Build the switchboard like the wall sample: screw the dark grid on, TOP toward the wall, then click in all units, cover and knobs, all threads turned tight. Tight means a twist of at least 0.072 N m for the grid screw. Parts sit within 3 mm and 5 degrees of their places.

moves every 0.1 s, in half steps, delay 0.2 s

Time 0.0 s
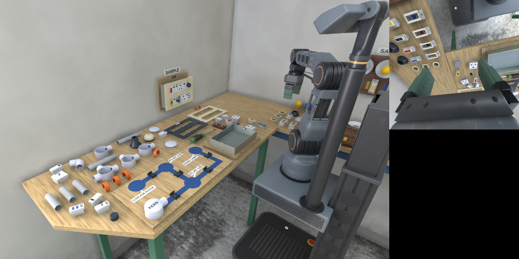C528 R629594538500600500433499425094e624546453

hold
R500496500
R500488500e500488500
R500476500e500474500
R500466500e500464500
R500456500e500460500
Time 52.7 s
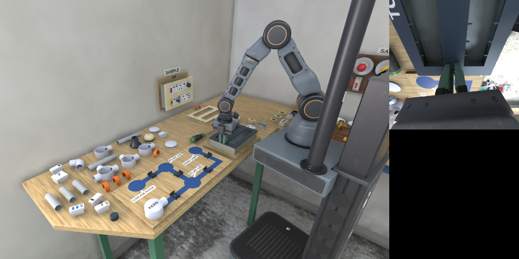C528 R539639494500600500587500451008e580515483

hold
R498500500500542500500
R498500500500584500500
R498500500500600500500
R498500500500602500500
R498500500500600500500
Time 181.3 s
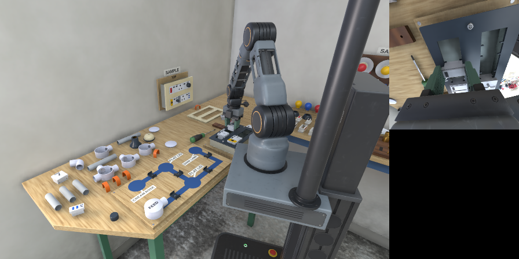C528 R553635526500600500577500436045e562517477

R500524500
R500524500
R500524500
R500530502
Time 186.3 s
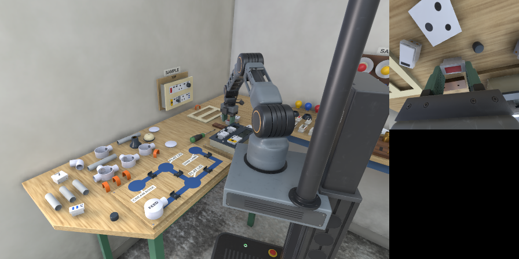C528 R554648568500600500572500430045e562547501

R500444496
R496432488
R488432460
R480438432
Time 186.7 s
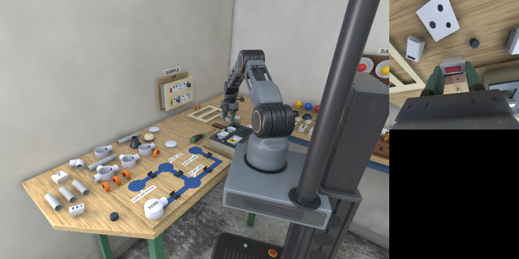C528 R554641568500600501572501430045e562542499

R474460410500496500500
R470482398
R468496396498496500500
R468500396498494500500
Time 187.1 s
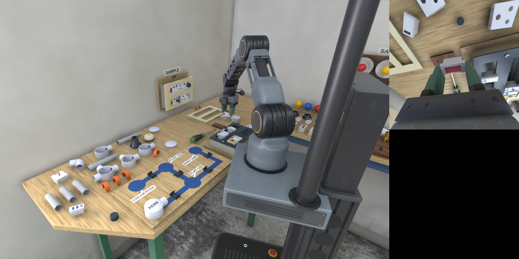C528 R549628552500600501573501431045e560523484

R468500394498494500500
R468500394498494500500
R468502396
R468502398500496500500
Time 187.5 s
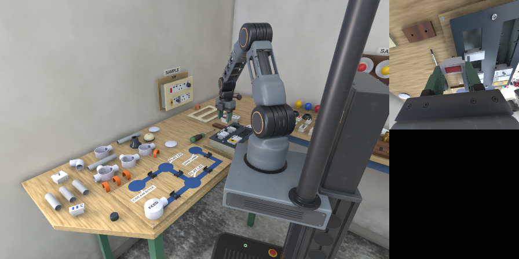C528 R542627528500600500575500434045e558514472

R472502410500496500500
R478504428498496500500
R486512454
R492518476
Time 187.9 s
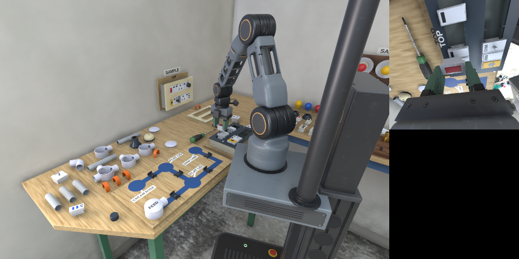C528 R535628508500600501577500436045e556509461

R496514488
hold
hold
hold
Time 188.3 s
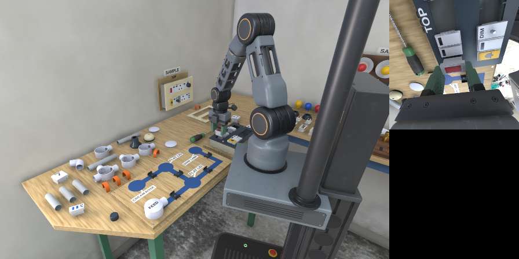C528 R533630502500600500578500437045e555509461

R500508502
R500518502
R500520502
R500516500
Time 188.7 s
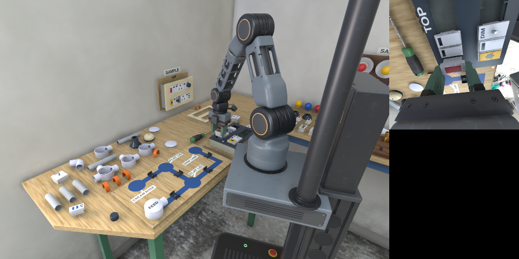C528 R534632503500600500578500437045e554510463

R500510500
hold
hold
hold
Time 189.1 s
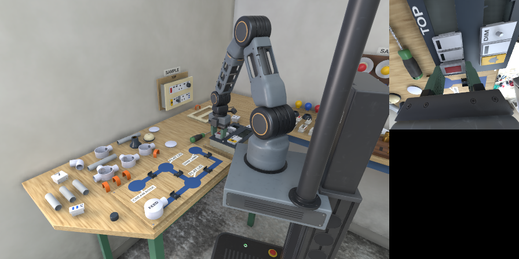C528 R533635503500600500578500437045e553511465

R500510500
R500520500
R500524500
R500524500
R500526500
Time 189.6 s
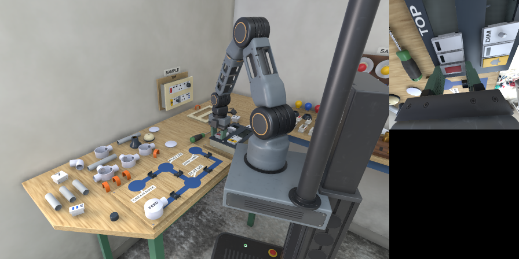C528 R533637503500600500578500437045e552512467

R500532500
R500534500
R500530500
R500520500498500502500
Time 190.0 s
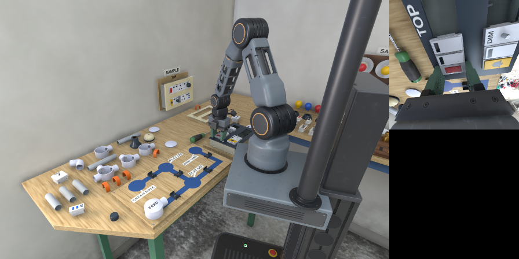C528 R533638503501600501578500437045e551513468

R500510500498500502510
R500504500498500502505
R500498500
hold
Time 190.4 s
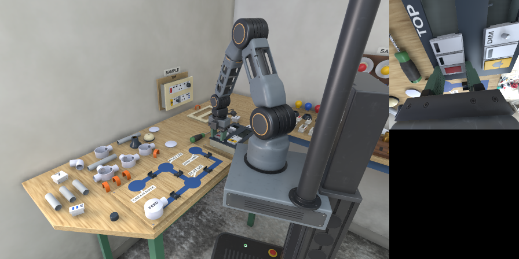C528 R534638503501600501578500437045e551513467

hold
R502498498
hold
hold
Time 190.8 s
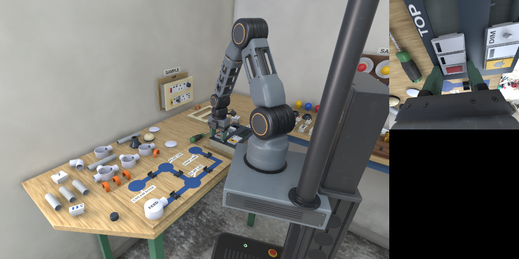C528 R533638503500600501577501437049e552513467

hold
R502478500
R502456500
R500450498
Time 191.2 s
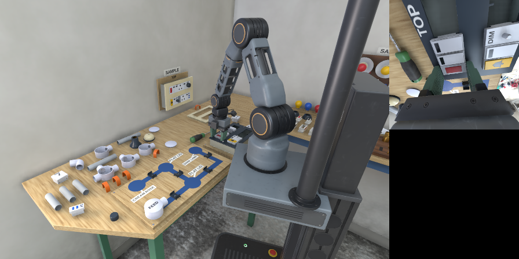C528 R533638503500600501577501437049e552512466

R500456498
R500474500
hold
hold
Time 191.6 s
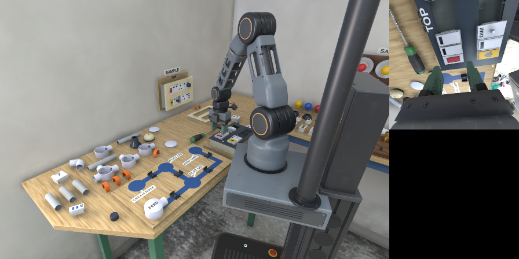C528 R534627503500600501578501437050e556508459

hold
B501500499
B507500496
B519500489
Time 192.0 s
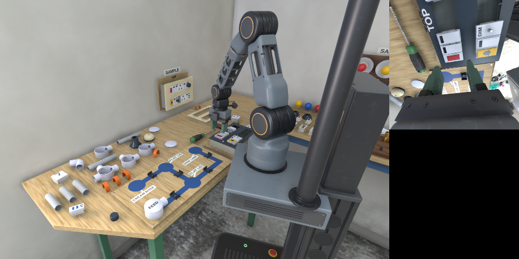C528 R534627503500600500578500437050e556508459

B533499481
B545499473
R498500502 B554498469
B559498467
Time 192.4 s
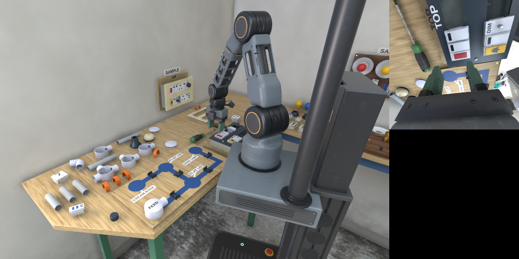C528 R528627506500600500576501435050e549508462

B560498467
B558498470
B552498472
B544499477
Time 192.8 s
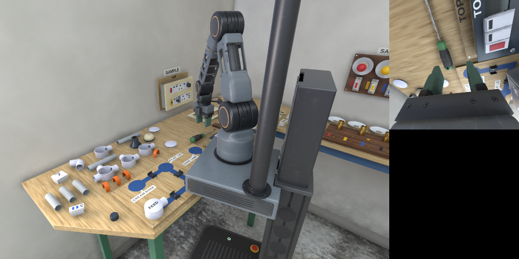C528 R512627520500600500569500427050e529508474

B533499483
B520500490
hold
hold
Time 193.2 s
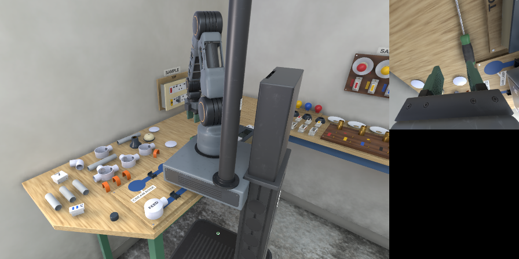C528 R500627533500600500563500422050e513508485

R488500486500498500500 B500500500
R470500472500496500504
R454500456500490500500
R444500442500484500500
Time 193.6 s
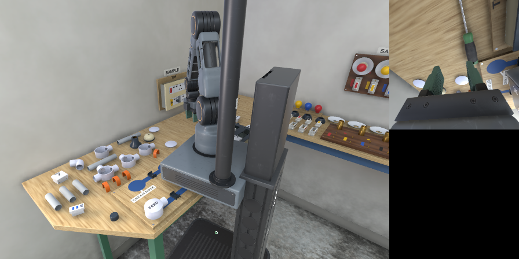C528 R498627531500600500563500423050e512507484

R428500428500480500500
R414500418500476500500
R412500412500472502500
R414500410498470502500
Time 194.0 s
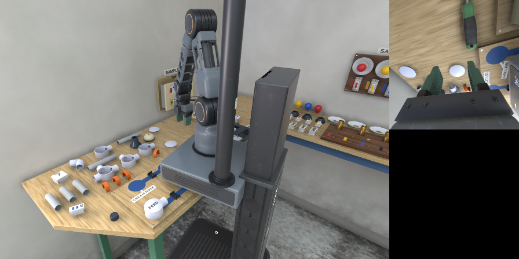C528 R484627517500600501573500431054e506506476

R416500408498470502500
R420500402498468502500
R428500396498466500500
R434500394498466500500
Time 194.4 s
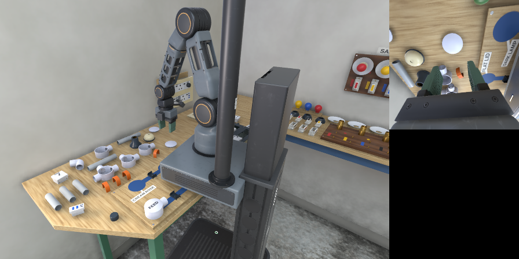C528 R465627497500600501586500450054e500505469

R436500392498466502500
R436500392498466502500
R436500392498466500500
R436500392498466500500
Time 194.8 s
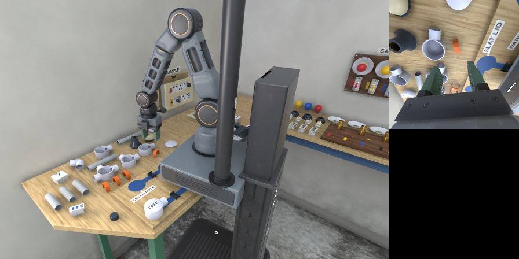C528 R452627477500600501595500470054e496506463

R438500392498466502500
R438498392498466502500
R436498392498466500500
R436500392500468500500
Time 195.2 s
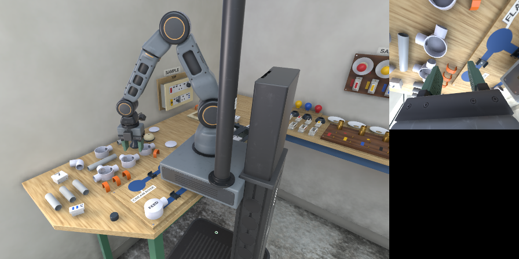C528 R437627451500600500600500499054e486509451

R436500392500468500500
R436500390498470500500
R436500392498472500500
R436500392498472502500
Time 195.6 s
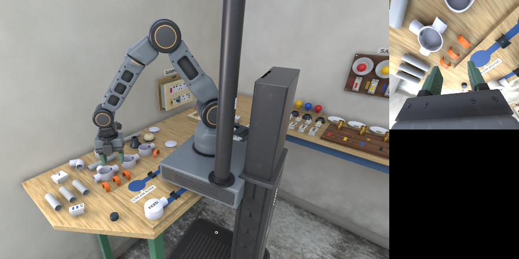C528 R424627430500600501598500521054e479514444

R436508392498474502500
R440518400498478500500
R456538428500486500500
R474556458
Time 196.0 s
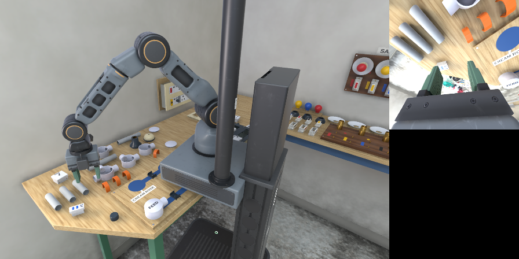C528 R409628404500600500591500542054e468527429

R488554482498498502500
R496540494
R500522500
hold
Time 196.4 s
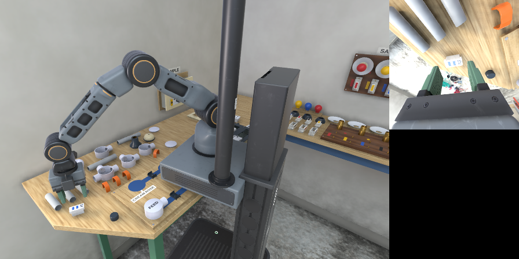C528 R404638396500600500589500546054e463535425

hold
hold
hold
R498512498
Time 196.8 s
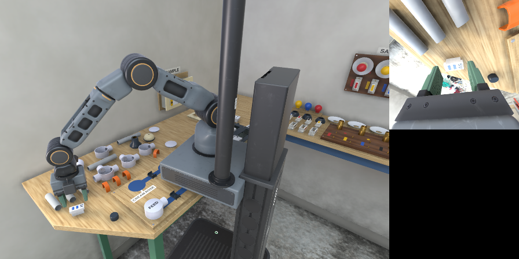C528 R404641396500600500589500546054e462536425

R498524498500498500500
R498528498
R500526500
R500520500
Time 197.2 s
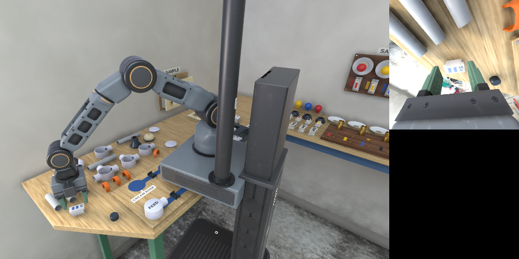C528 R403644395500600500588500547054e461538424

R500512500
R500504500
hold
R500500500500500500478
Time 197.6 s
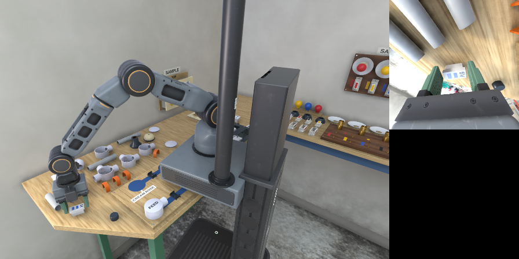C528 R403648395500600500588500547054e460541423

hold
hold
hold
hold
hold
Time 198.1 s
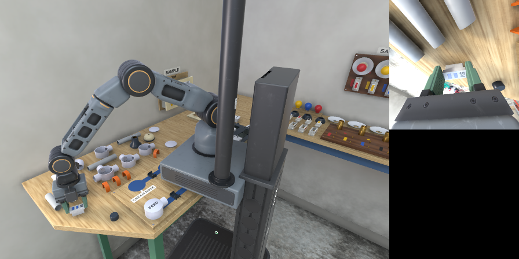C528 R403648395500600500588500547045e460541423

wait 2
R500482500
R500462502
R504440506
R510426516
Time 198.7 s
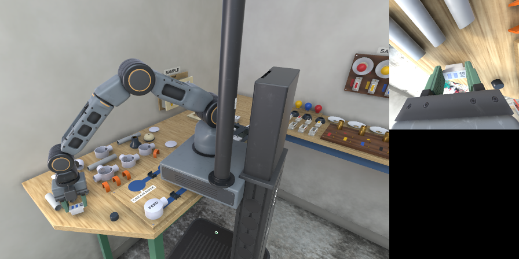C528 R403645395499600500588501547045e460540424

R526428546500510498500
R544442576500522498500
R554466594500536500500
R560488602502548500500
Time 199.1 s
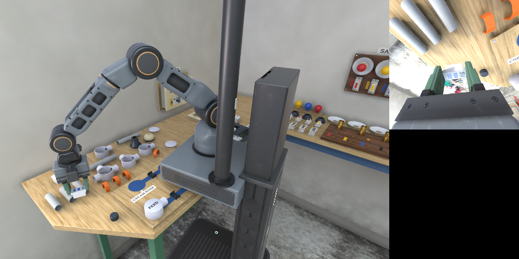C528 R409629405500600499592501540045e469525431

R562498606502554498500
R562500606500558498500
R562502606500560500500
R562502606500562500500
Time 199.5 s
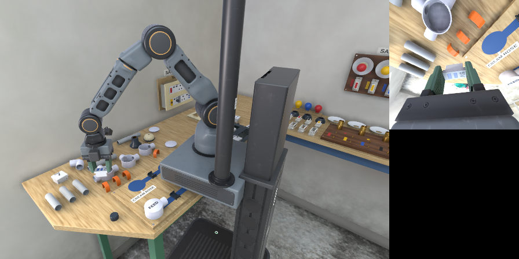C528 R422627427500600500600500501045e478515442

R560502606500566498500
R560502606502568498500
R562500606502570500500
R562500606500570500500
